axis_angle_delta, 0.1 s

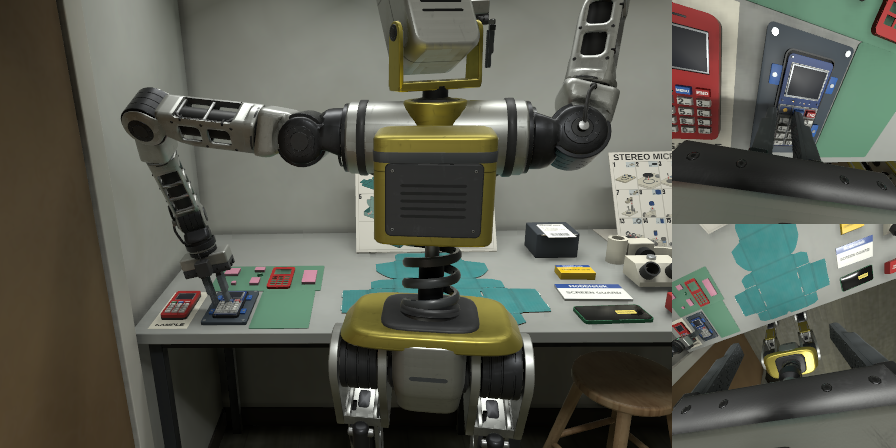R 338 -47 554, 0 0 -100, 0 -100 0, 110. L 228 492 32, 6 -21 -98, 12 -97 22, 20. Base. Camera -869 4 589, 94 17 -31, 17 -98 -3

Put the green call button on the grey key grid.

right position: 0.0 0.0 0.0
left position: -0.1 0.0 0.4; gripper: 2.7
